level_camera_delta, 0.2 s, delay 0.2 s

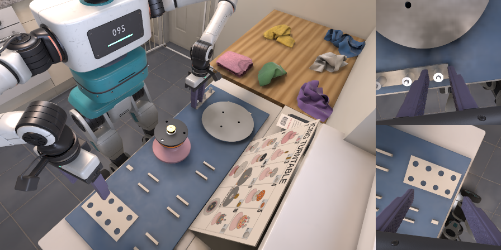R -234 560 236, 0 100 0, -90 0 43, 90. L 69 709 696, 0 100 0, -60 0 -80, 36. Base. Camera 746, 3 78 62, 100 -4 0

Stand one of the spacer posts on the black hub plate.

L500500500500500500472
